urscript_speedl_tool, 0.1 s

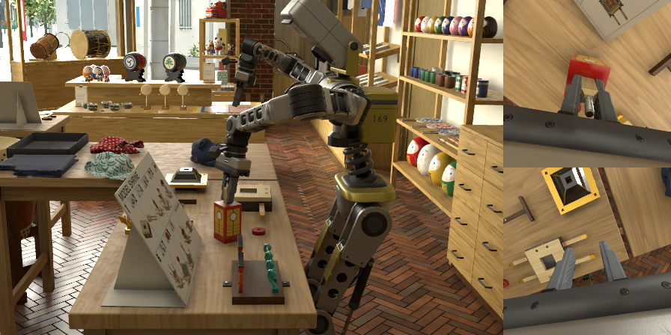R -51 312 2213, -26 97 4, 14 0 99, 36. L -61 509 1662, -15 98 -10, -58 -1 81, 18. Base. Camera 640, 0 24 97, 100 -2 0

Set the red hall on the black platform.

speedl(in_tool([0.000, 0.000, 0.000, 0.00, 0.00, 0.00]), a=5) # right
rq_move(172) # right
speedl(in_tool([0.006, 0.009, -0.033, 0.00, 0.00, 0.00]), a=5) # left
rq_move(254) # left
set_base([0.000, 0.000, 0.00])
